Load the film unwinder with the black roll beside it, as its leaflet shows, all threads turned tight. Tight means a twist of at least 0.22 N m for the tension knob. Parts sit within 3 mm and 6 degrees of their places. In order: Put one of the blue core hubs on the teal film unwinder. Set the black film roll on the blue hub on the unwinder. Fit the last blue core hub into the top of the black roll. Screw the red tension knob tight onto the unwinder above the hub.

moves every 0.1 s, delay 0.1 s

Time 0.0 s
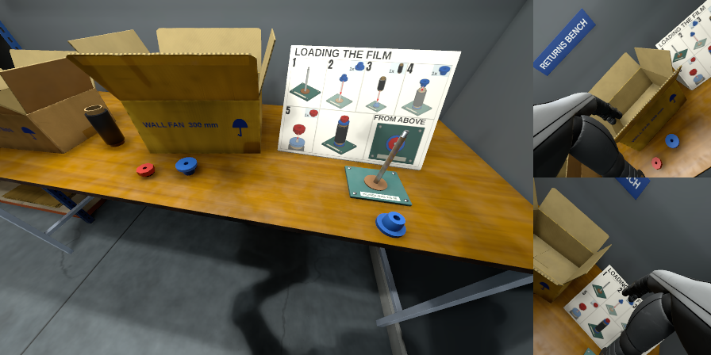C544 R529476328500600500510500599096t515488623i521606624m504606625e558478263 L440482313500600500490500401096t515512623i521394624m504394625e399491266

hold
R501506502500500502500t500506501i500494501m500494500
R502517504500499504500t500511501i500489501m500488500
R503525506501498508500t500511501i500488501m500488500
R504529507501499512500t500512500i500489500m500488500
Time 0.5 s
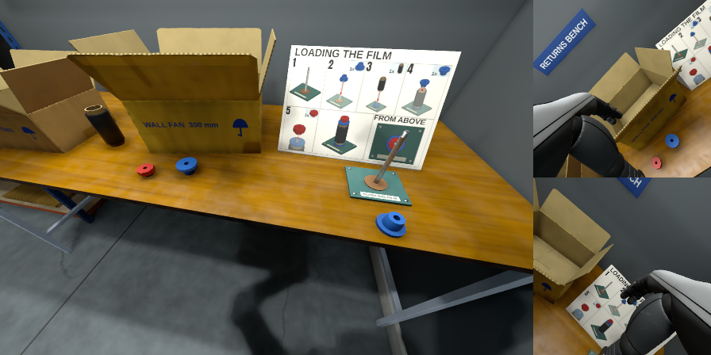C544 R529480330496600500509500600086t515496624i521596626m504598625e564479265 L440482313500600500490500401096t515512623i521394624m504394625e399491266

R503522504501500514500t500502500i500499500m500499500
R502512501501501515500t500511500i500494500m500497500
R501497497502502515500t500503500i500498500m500497500
R501485495502502516500t500504500i500496500m500495500
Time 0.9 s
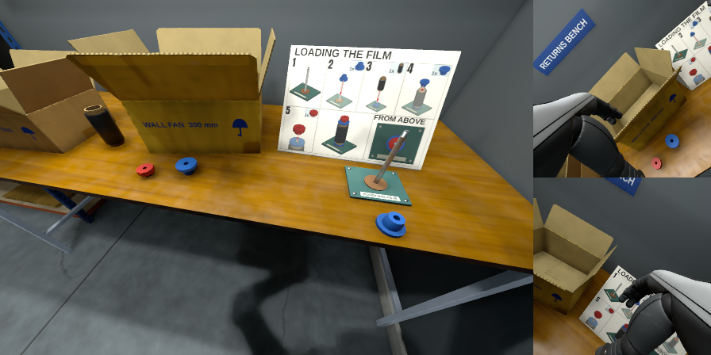C544 R530488331476597502510500599068t515506625i521589626m504591625e582485269 L440482313500600500490500401096t515512623i521394624m504394625e399491266

R501479493501502514500i500501500m500499500e510498493
R500479492501501511500t500514500i500491500m500496500e506495492
R499484494501500507500t500501500i500499500m500497500
Rt500508500i500495500m500495500
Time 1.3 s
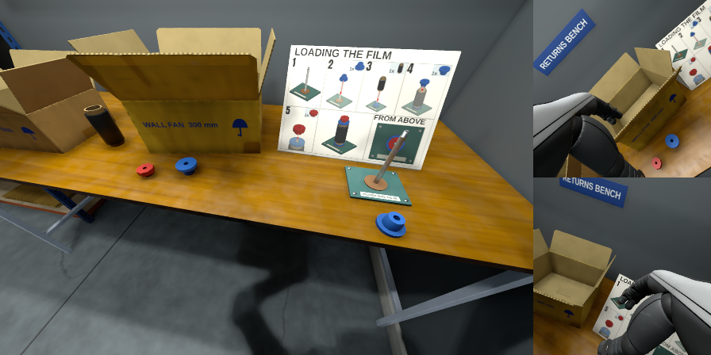C544 R529478328457590505512500599055t515514625i521583626m504586625e588485266 L440482313500600500490500401096t515512623i521394624m504394625e399491266

Rt500494500i500502500m500499500
Rm500501500
hold
R500501500m500501500 L500501500
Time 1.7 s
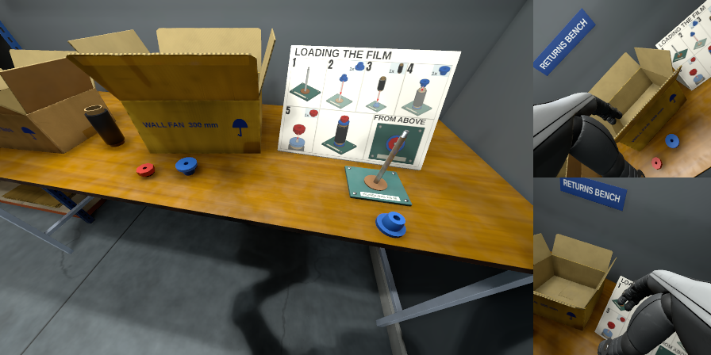C544 R529478328457590505512500599061t515509625i521585626m504585625e588485266 L440482313500600500490500401096t515512623i521394624m504394625e399491266

Re504498500 Le497498499
R501501501e506495499 L500501501e494496497
Re508492497 Le492493495
Re508492497 Le492493495
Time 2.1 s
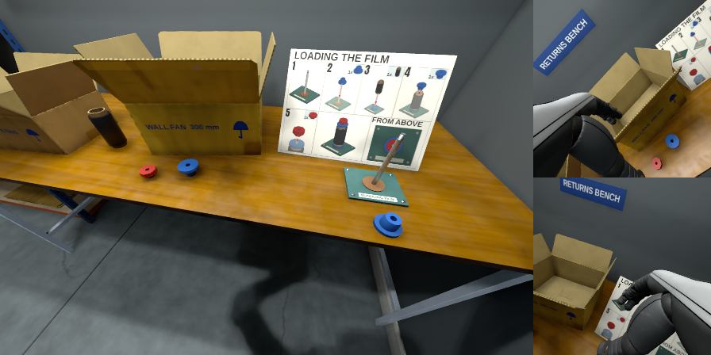C544 R529481330457590505512500599061t515509625i521585626m504585625e589487267 L440486315500600500490500401096t515512623i521394624m504394625e398493267

Re508491497 Le492492495
R500501500e507492497 L500500500e493493495
R499499499e505493497 L500499499e494493496
R500499500e503495498 Le496496497
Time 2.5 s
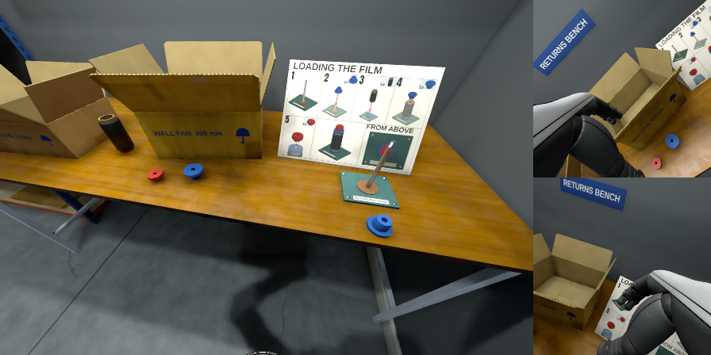C544 R530489334457590505512500599061t515509625i521585626m504585625e593490270 L440493319500600500490500401096t515512623i521394624m504394625e394497269

hold
hold
R500500500
hold
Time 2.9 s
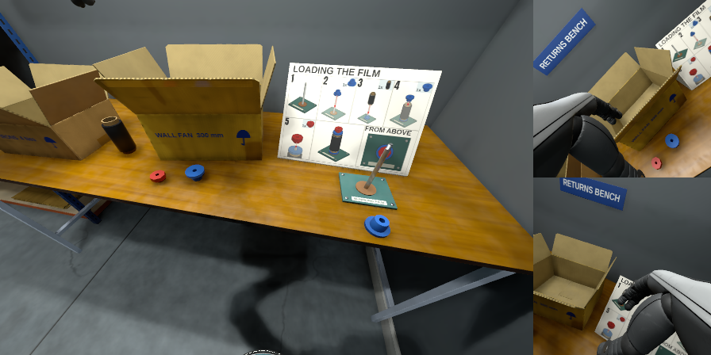C544 R530490334457590505512500599061t515509625i521585626m504585625e594491270 L440495319500600500490500401096t515512623i521394624m504394625e394497269

hold
B500500499
B500502491
B499504478
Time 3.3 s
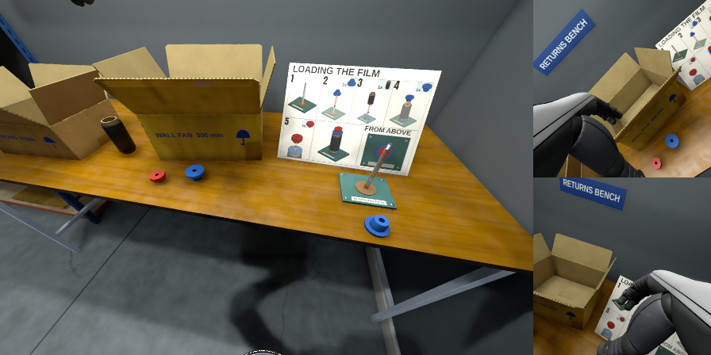C544 R530490334457590505512500599061t515509625i521585626m504585625e594491270 L440494319500600500490500401096t515512623i521394624m504394625e394497269

B499507463
B499510450
B498512440
B498513433
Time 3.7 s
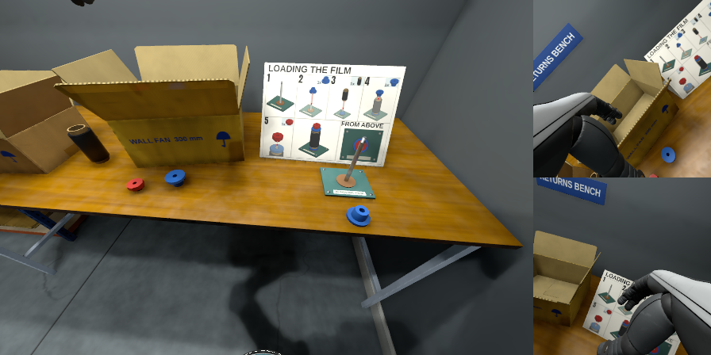C544 R530490334457590505512500599061t515509625i521585626m504585625e594491270 L440494319500600500490500401096t515512623i521394624m504394625e394497269

B498514430
B499514429
B499513432
B499512439
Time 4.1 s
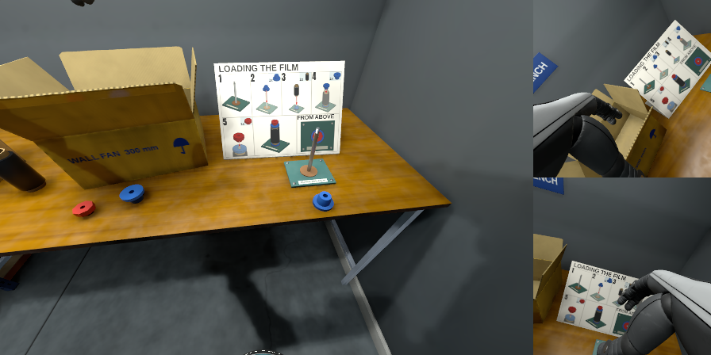C544 R530490334457590505512500599061t515509625i521585626m504585625e594491270 L440494319500600500490500401096t515512623i521394624m504394625e394497269

B498510448
B499508459
B499505473
B500502488
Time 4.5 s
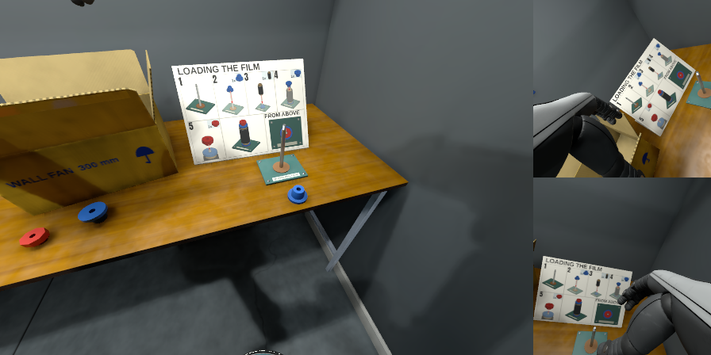C544 R530490334457590505512500599061t515509625i521585626m504585625e594491270 L440494319500600500490500401096t515512623i521394624m504394625e394497269

hold
hold
hold
hold
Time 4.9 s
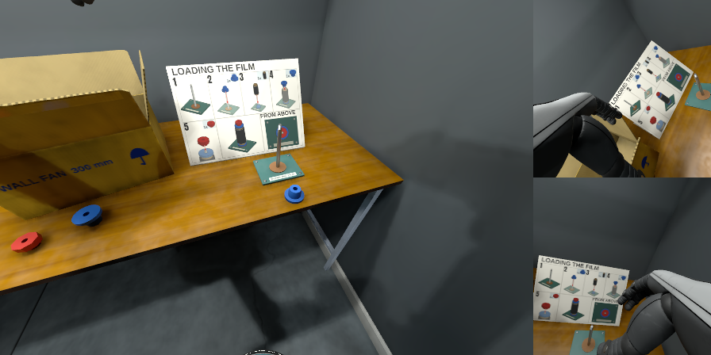C544 R530490334457590505512500599061t515509625i521585626m504585625e594491270 L440494319500600500490500401096t515512623i521394624m504394625e394497269

R499512499
R498527498500501500500
R498541497500502500500
R498550496500502500500
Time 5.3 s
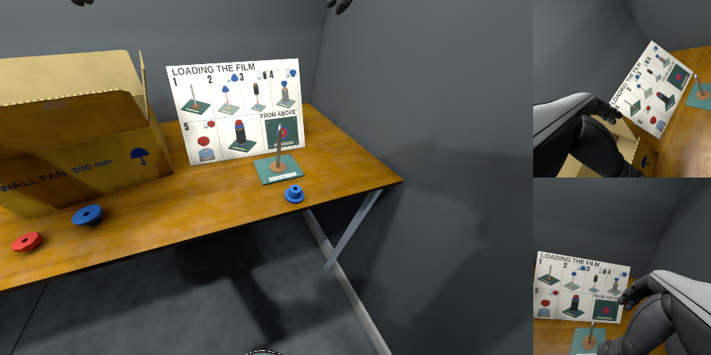C544 R529498334457590506513500599061t515509625i521585626m504585625e597493270 L440494319500600500490500401096t515512623i521394624m504394625e394497269

R497555495500502500500e522521500
R497557495e519520500
R496557495499501500500e515520502
R496556495499502500500e513521503
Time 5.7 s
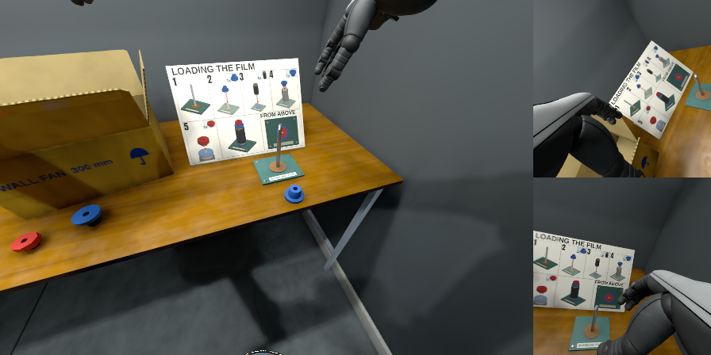C544 R528525331457590507516500599062t515509625i521585626m504585625e607504271 L440494319500600500490500401096t515512623i521394624m504394625e394497269

R497556494e510521504
R497556494500500500500e511524504
R497556494e509523505
R498557495500498500500e506525505
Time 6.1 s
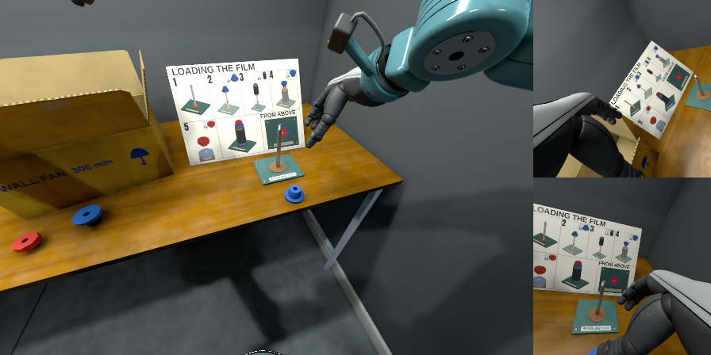C544 R526549329457590507517500599062t515509625i521585626m504585625e611514273 L440494319500600500490500401096t515512623i521394624m504394625e394497269

R498556496500496500500e507526504
R499553497500495500500
R500544499500496500500
R500532501
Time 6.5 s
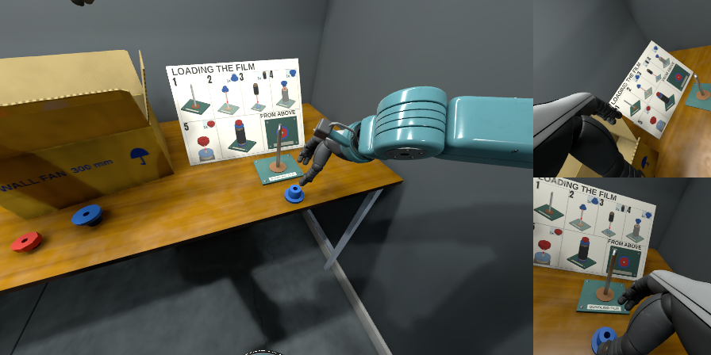C544 R526571327457590505511500599062t515509625i521585626m504585625e613525275 L440494319500600500490500401096t515512623i521394624m504394625e394497269

R500517502500499500500
R500505501
hold
R500500500
hold
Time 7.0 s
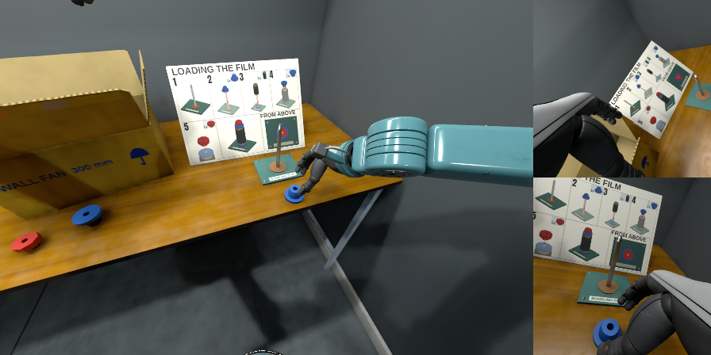C544 R526575328457590504510500600062t515509625i521585626m504585625e613528275 L440494319500600500490500401096t515512623i521394624m504394625e394497269

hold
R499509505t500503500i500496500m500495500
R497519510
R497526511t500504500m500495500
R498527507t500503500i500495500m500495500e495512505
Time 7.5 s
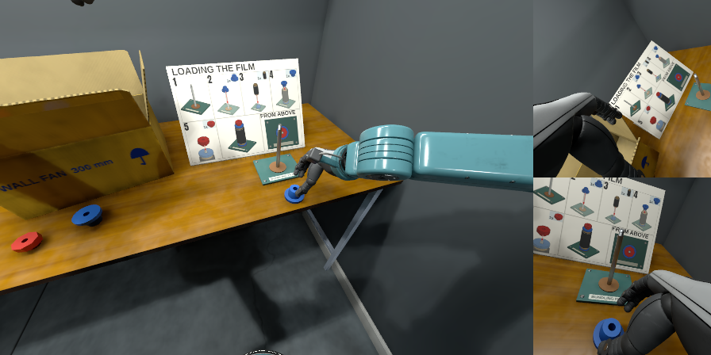C544 R525581330457590504510500600056t515511625i521581626m504581625e612530277 L440494319500600500490500401096t515512623i521394624m504394625e394497269

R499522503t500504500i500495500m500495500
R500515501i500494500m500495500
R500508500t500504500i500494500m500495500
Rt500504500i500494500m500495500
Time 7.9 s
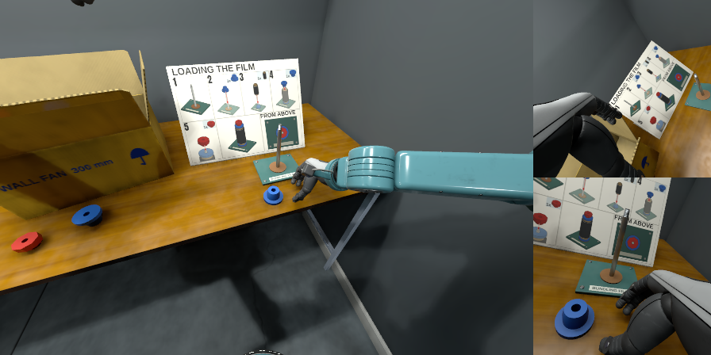C544 R525589332457590504510500600044t515515625i521574626m504574625e611536278 L440494319500600500490500401096t515512623i521394624m504394625e394497269

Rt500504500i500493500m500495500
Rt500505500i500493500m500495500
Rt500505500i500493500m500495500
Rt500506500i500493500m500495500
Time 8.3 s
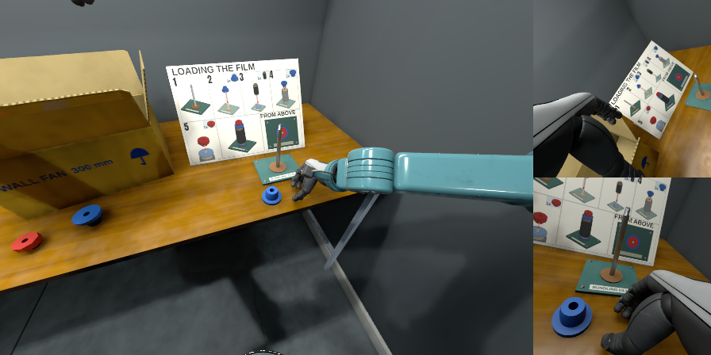C544 R525589332457590504510500600031t516521625i521566626m504568625e611536278 L440494319500600500490500401096t515512623i521394624m504394625e394497269

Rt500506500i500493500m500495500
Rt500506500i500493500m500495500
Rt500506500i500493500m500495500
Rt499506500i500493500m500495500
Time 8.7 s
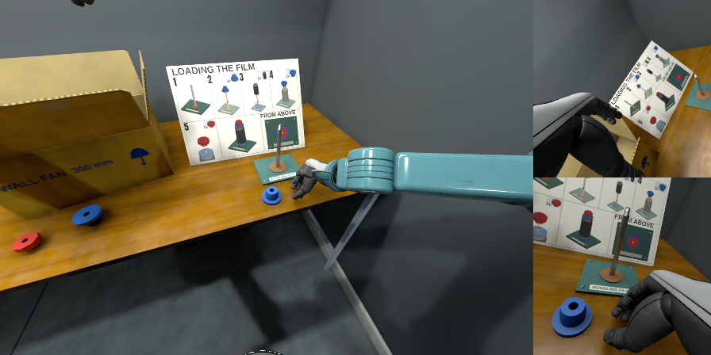C544 R525589332457590504510500600017t516528625i521557626m504562626e611536278 L440494319500600500490500401096t515512623i521394624m504394625e394497269

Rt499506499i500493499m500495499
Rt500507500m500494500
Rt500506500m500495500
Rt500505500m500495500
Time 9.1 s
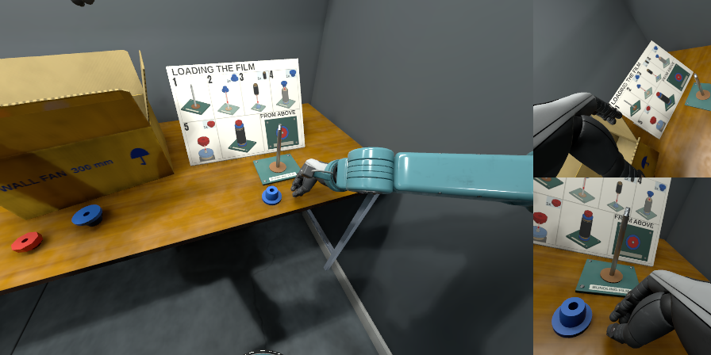C544 R525589332457590504510500600002t515535625i521550625m504555626e611536278 L440494319500600500490500401096t515512623i521394624m504394625e394497269

R495495499t500496500i500512500m500507500
R487487496t500489500i500517501m500514500
R477477492500499500500t500484500i500518501m500519500
R470468489500498500500t500482500i500519500m500515500
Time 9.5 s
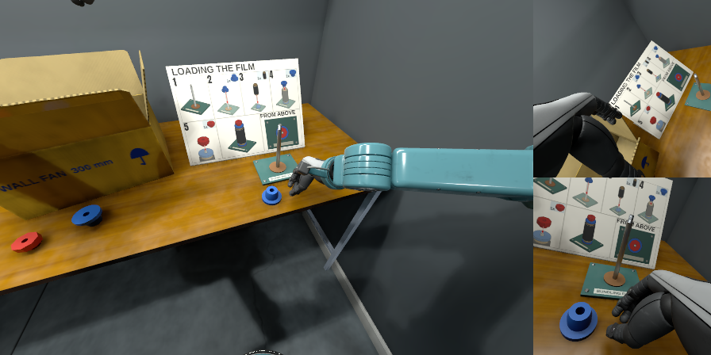C544 R519584330457590504509500600024t515527625i521566626m504567625e608533281 L440494319500600500490500401096t515512623i521394624m504394625e394497269

R472471489500498500500t500482499i500519499m500517500e481480510
R478483493t500487499i500514499m500513500
R487493497t500492500m500509500
hold
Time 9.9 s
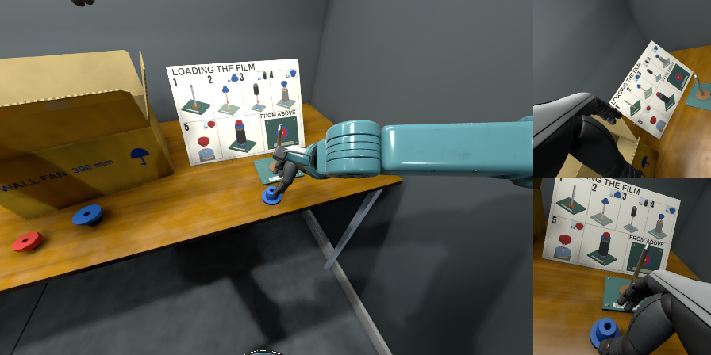C544 R510576327457590503507500600060t515509624i521584625m504584625e601527284 L440494319500600500490500401096t515512623i521394624m504394625e394497269

R499499500i500501500
R500500500
hold
hold
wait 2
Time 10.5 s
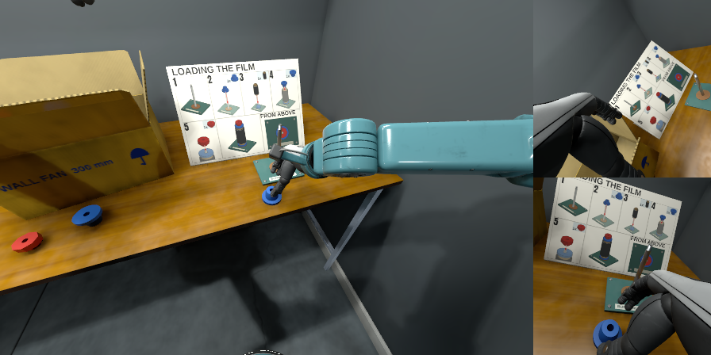C544 R510575327457590503508500600062t515508625i521585625m504585625e601527284 L440494319500600500490500401096t515512623i521394624m504394625e394497269

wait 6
R498509505t500504500i500495500m500495500
R497519509
R497526509t500504500i500495500m500495500
R497527506t500504500i500495500m500495500
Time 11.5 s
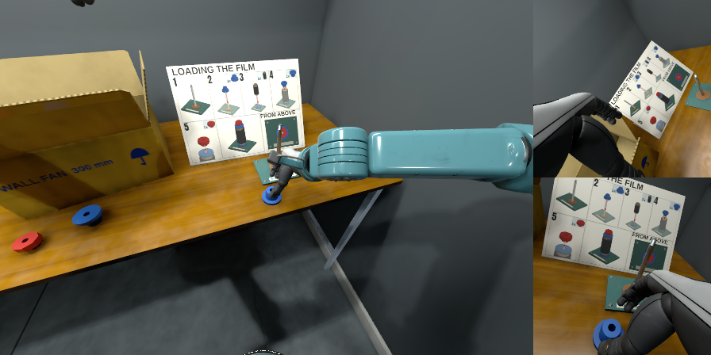C544 R509581329457590503508500600055t515511625i521581625m504581625e600530285 L440494319500600500490500401096t515512623i521394624m504394625e394497269

R499523502t500504500i500495500m500495500e498511502
R500516500t500504500i500495500m500495500
R500507500t500504500i500495500m500495500
Rt500504500i500495500m500495500
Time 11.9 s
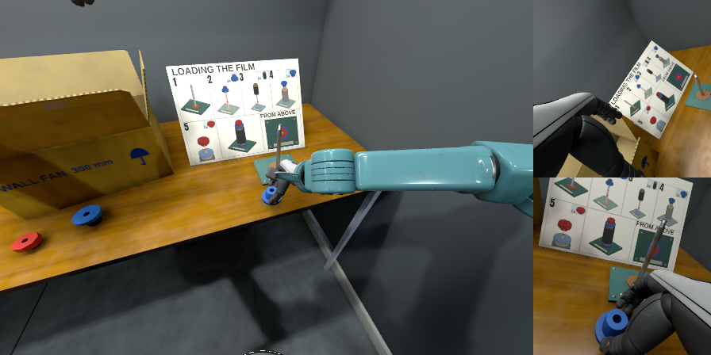C544 R509589330457590503507500600043t515516625i521574625m504574625e598536286 L440494319500600500490500401096t515512623i521394624m504394625e394497269

R500500500t500505500i500495500m500495500
Rt500505500i500495500m500495500
Rt500505500i500495500m500495500
Rt500505500i500495500m500495500
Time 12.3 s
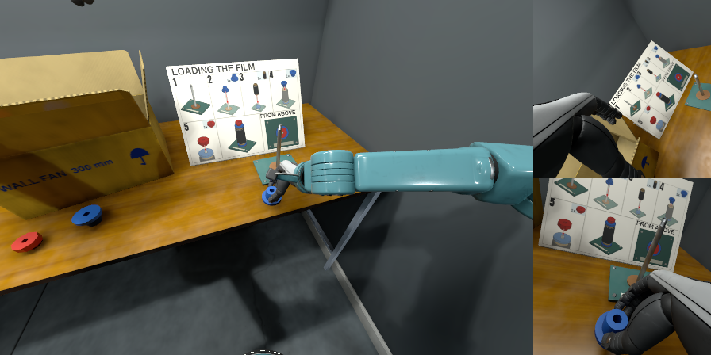C544 R509589330457590503507500600032t515521625i521568625m504568626e598536286 L440494319500600500490500401096t515512623i521394624m504394625e394497269

Rt500501500i500500499m500494500
Rt500506499i500497499m500499499
Rt501514497i500492498m500497498
Rt501522494i499488497m500495497
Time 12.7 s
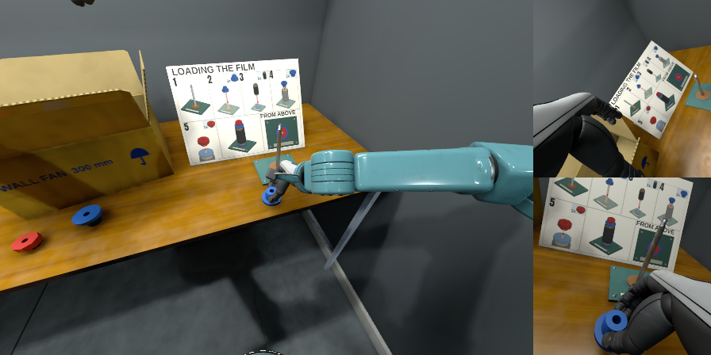C544 R509589330457590503507500600030t515522625i521567625m504567625e598536286 L440494319500600500490500401096t515512623i521394624m504394625e394497269

Rt502523493i499487496m500493497
Rt502522494i499486496m500492498
R500498500 L499501500t500498501i500502501m500503500
R500489500 L491503502t500496501i500505501m500505500
R501476502 L481506505m500505500
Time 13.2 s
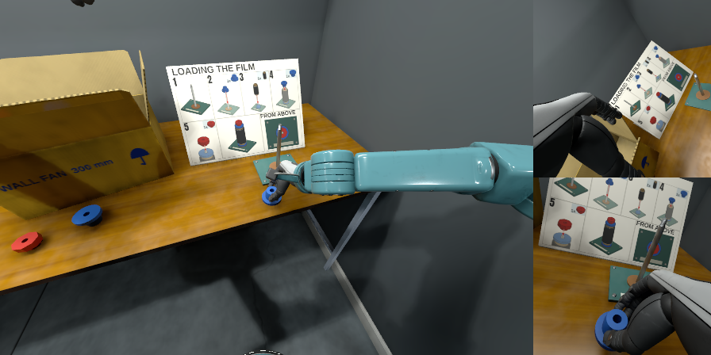C544 R509589330457590503508500600028t515524624i521567625m504566626e598535286 L440495319500600500490500401096t515511623i521396625m504395625e393498268

R506465510 L468510507t500494501i500506500m500505500
R512459518500501500500e506475494 L458513509t500497500i500501500m500501500
R516457522 L452514510500499500500t500489502i500506501m500503500
R517456524500501500500 L449515510t500499500i500501500
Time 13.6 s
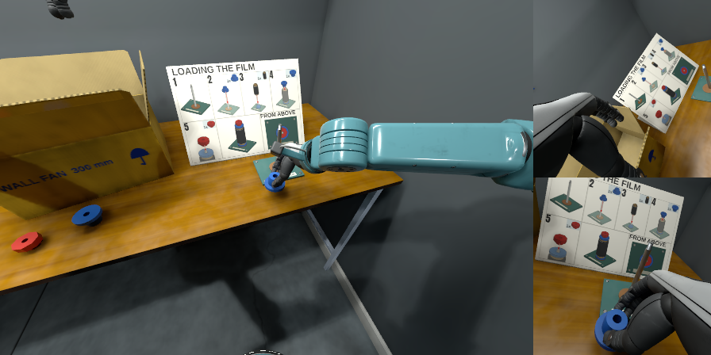C544 R512573335457590504508500600028t515524624i521567625m504566626e601525284 L425499322500600500490500401089t515505625i521401625m504400625e386506265

R518457525500502500500 L448514508501497500500t500493501i500505501m500503500
R517457525 L448513507501496501500t500485501i500510501m500506500e486515486
R517458525 L447512505500495501500t499500500i500501500m500501500e489511488
R516461523 L447511504500494500500t500508499i500495499m500499500e491511490
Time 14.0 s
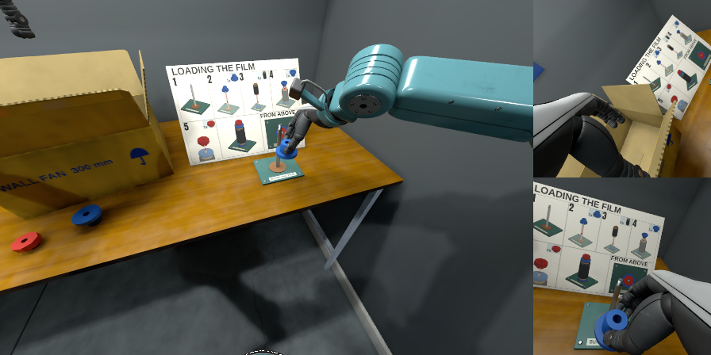C544 R519555346457590504510500599028t515524624i521567625m504566626e601518282 L403505326500600501494501400070t515493626i521410627m504405625e380513260

R513469518 L447510502500492500500t500511498e492510490
R510479513500499500500 L446508500500490501500
R505488507 L446506497501489501500
L447505495501488501500
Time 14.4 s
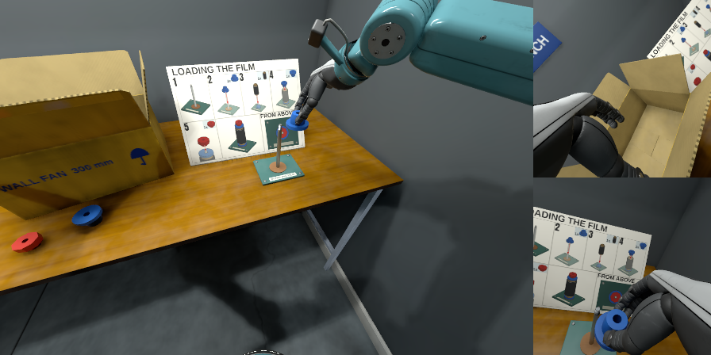C544 R524543353456590504509500600028t515524624i521567625m504566626e600516282 L379509326500600500507500400085t515503624i521403626m504403625e377517257

L447504493500485501500
L448502489500483501500
L450501486500482501500
L453501484500482501500
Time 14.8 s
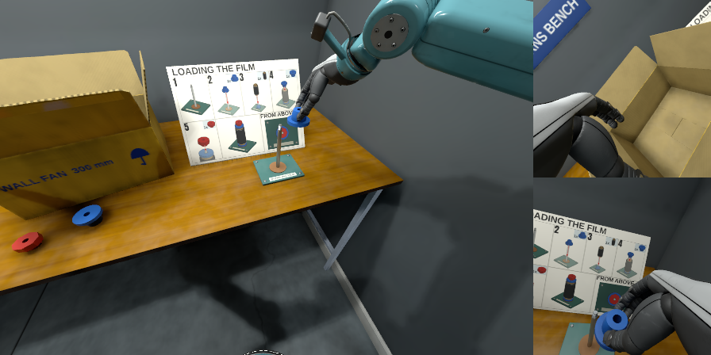C544 R524543353456590504509500600028t515524624i521567625m504566626e599516282 L357511322500600501529501404085t515504624i521403626m504403625e377517255

L456502481500482501500
L458504479501482501500
L459510477501483501500
L460518476500485501500
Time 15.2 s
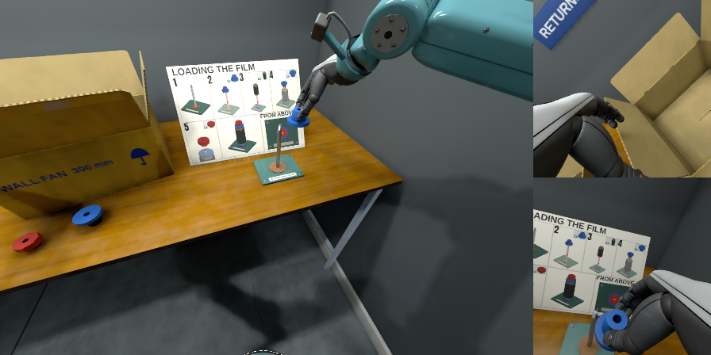C544 R524543353456590504509500600028t515524624i521567625m504566626e599516282 L338513313499600501553501415085t515504624i521403626m504403625e375519252

L463528478500491501500
L467537482
L472544486500503501500
L477547490500507500500
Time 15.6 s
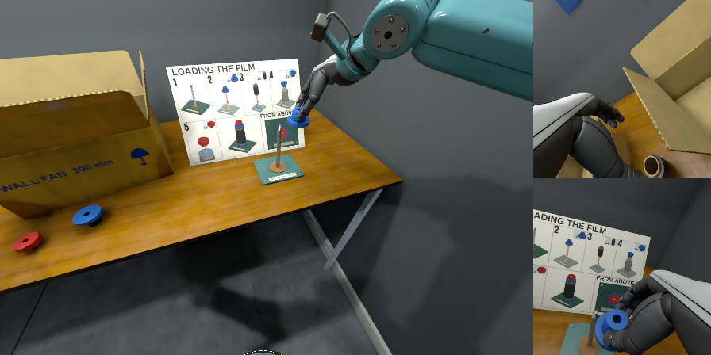C544 R524543353456590504509500600028t515524624i521567625m504566626e600516282 L323526304498600501561502421085t515504624i521403626m504403625e372529245

L482549493500510500500
Rt501521495i500485496m501492497 L485548496500511500500
L490541499500509500500
L494530501501506500500
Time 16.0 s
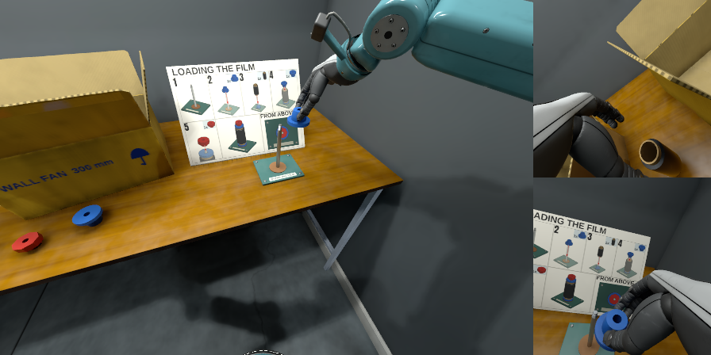C544 R524543353456590504509500600028t515523625i521566625m504566626e600516282 L315546302498600501549502413085t515504624i521403626m504403625e370537238

L497516501501503500500
L499505500
hold
hold
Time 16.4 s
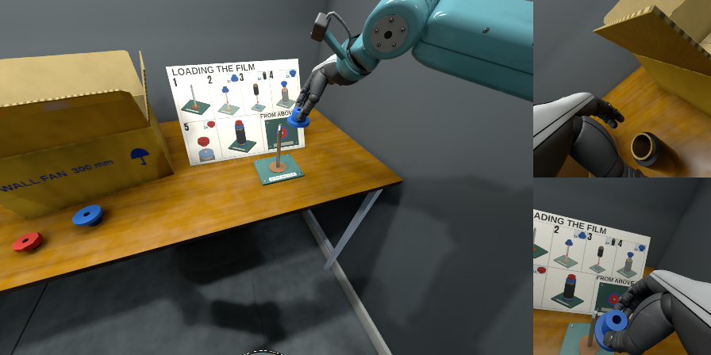C544 R524543353456590504509500600028t514523625i522566625m505566626e599516282 L314553302498600502546502411085t515504624i521403626m504403625e370539237

hold
R492501507t503522494i498487496 L498512505t500496500i500502500m500503500
R483502514499500500500 L497525509t500494500i500504500m500505500
R477504519498500500500 L496534508t500494500i500504500m500505500
R477505518 L498534505500501500500t500494500i500504500m500505500
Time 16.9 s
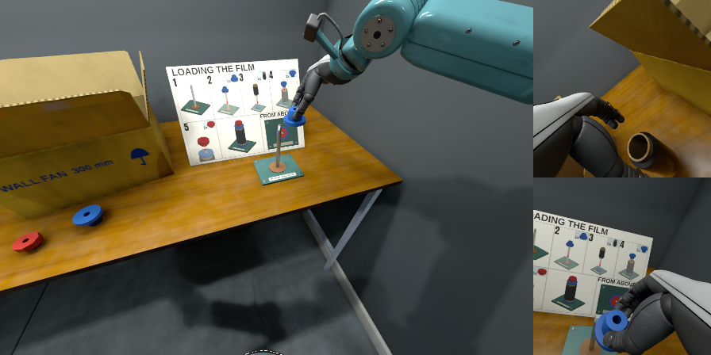C544 R521544356456590503509501600028t515523625i521566625m505566626e595516284 L313557304498600502546502411079t515500624i521406626m504406625e370540236

R484509512499500501500 L499528501t500494500i500504500m500505500
R492513506 L500519500t500495500i500504500m500505500
R498514503e500504501 L501509500t500495500i500504500m500505500
R500513500 Lt500495500i500504500m500505500
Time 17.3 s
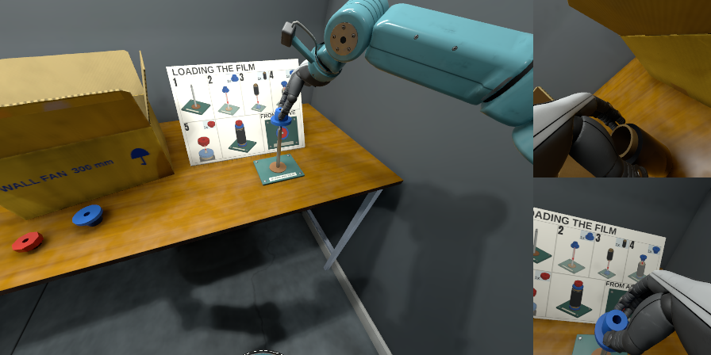C544 R514548362456590501509503600028t515523625i521566625m505566626e587518288 L313570305498600501545502411066t515493624i521411626m504413625e370543232

R501511500 L500500500t500495500i500504500m500505500
R501511500 Lt500495500i500504500m500505500
R500513500 Lt500496500i500505500m500505500
R500516500 Lt500501500i500505500m500505500
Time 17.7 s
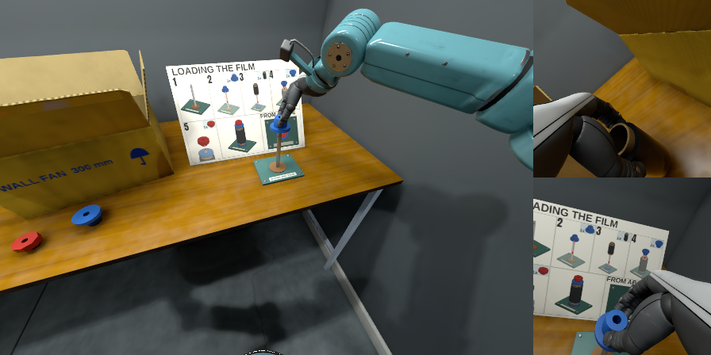C544 R514553362456590501509503600028t515523625i521566625m505566626e588520288 L313570305498600502545502411055t515488624i521416626m504419625e370543232

R500524500 Li500505500m499500500
R500533500 Li501500500m500501500
R500537500e503515502 Lt500490499i500503499m500502499
R500539500e503515501 Lt501482498i500508499m500506499
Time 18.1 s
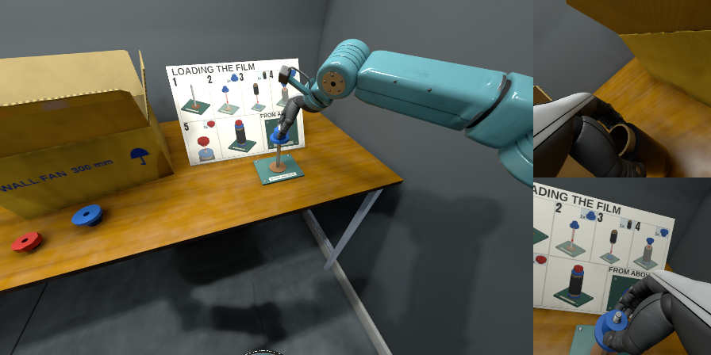C544 R514564362456590501509503600028t515523625i521566625m505566626e589526289 L313570305498600502545502411054t515489624i521419626m504420625e370543232

R500538500 Lt501477496i499513498m500507498
R500537500 Lt501479497i499513498m500508498
R501530500 Lt501479497i499515498m501510498
R500522500
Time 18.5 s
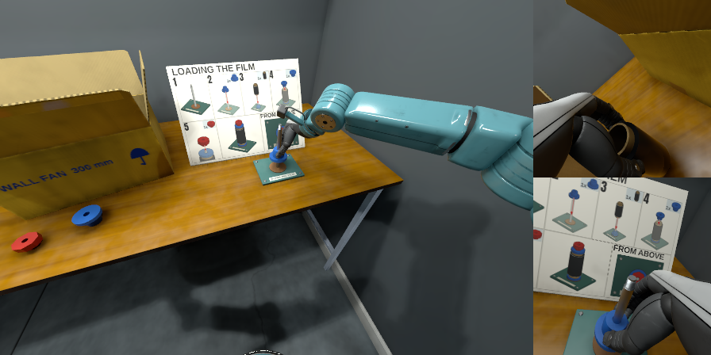C544 R514581361456590501509503600028t515523625i521566625m505566626e590534290 L313570305498600502545502411050t516486624i521420625m504421625e370543232

R500515500
R500510500
R500506500
hold
